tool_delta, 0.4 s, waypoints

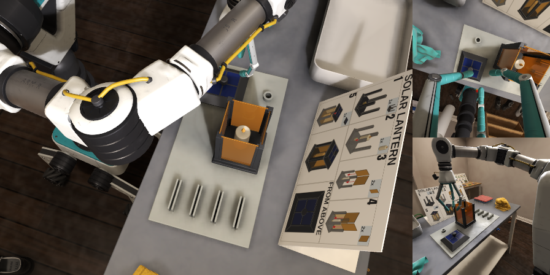R 73 822 545, 0 100 -1, -47 -1 -88, 45, tips 0 -28 199, 25 14 199, -25 14 199. Camera 1027, 1 92 39, 100 -1 0

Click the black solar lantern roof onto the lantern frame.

R460466579501499531513t500494500i506504500m494503500
